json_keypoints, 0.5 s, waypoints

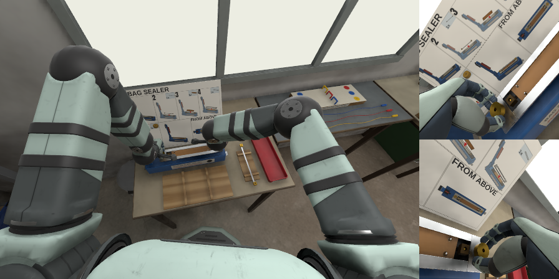R 524 -7 106, -1 1 -100, 97 -26 -1, 21, tips 13 20 104, 20 54 105, 5 54 106, -8 34 55. L 457 239 107, -1 0 -100, -97 -23 1, 20, tips 13 -22 104, 20 -56 105, 5 -54 105, -8 -33 55. Base. Head 4 57. Camera 125 7 756, 54 4 -84, 7 -100 0
{"right": {"points": [524.2, -8.4, 226.4, 503.6, -1.3, 106.6, 543.7, -12.1, 106.2], "thumb": [12.7, 19.9, 104.4], "index": [20.1, 53.7, 105.2], "middle": [5.4, 54.2, 105.5], "ring": [-8.4, 33.7, 55.2]}, "left": {"points": [457.7, 238.3, 226.5, 437.3, 234.1, 106.7, 476.4, 243.3, 106.4], "thumb": [12.7, -22.4, 104.5], "index": [20.0, -55.9, 105.1], "middle": [5.4, -54.4, 104.9], "ring": [-8.4, -33.4, 55.3]}, "base": [0.0, 0.0, 0.000], "head": [0.070, 0.994]}

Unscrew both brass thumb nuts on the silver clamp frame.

{"right": {"points": [524.8, -7.6, 225.3, 511.7, -10.3, 105.5, 534.9, -2.8, 105.2], "thumb": [13.0, 30.8, 102.3], "index": [19.5, 50.5, 103.6], "middle": [5.4, 49.9, 103.3], "ring": [-8.4, 33.7, 51.8]}, "left": {"points": [458.7, 237.6, 225.0, 450.6, 229.6, 105.0, 466.0, 245.4, 104.9], "thumb": [14.4, -40.1, 99.3], "index": [18.7, -47.9, 102.9], "middle": [4.9, -47.4, 101.9], "ring": [-8.4, -33.8, 51.3]}, "base": [-0.2, -0.1, 0.000]}
